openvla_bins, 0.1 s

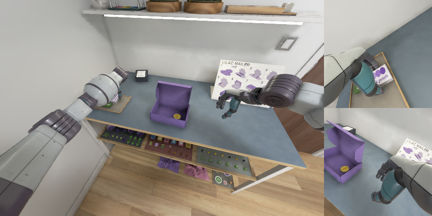R 316 14 608, -20 69 70, 3 -71 71, 50, tips 21 23 153, 30 93 155, 6 93 155. L -378 -89 940, 0 71 71, 98 16 -16, 52, tips 21 -21 153, 29 -93 154, 5 -93 154. Base. Head 0 45. Camera 1446, 0 -71 -71

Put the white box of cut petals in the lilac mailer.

128 128 128 128 128 128 108 128 128 128 128 128 128 128 128 128 128 128 128 128 128 128 79 128 128 128 128 128 128 128 128 128 128 128 128 128 128
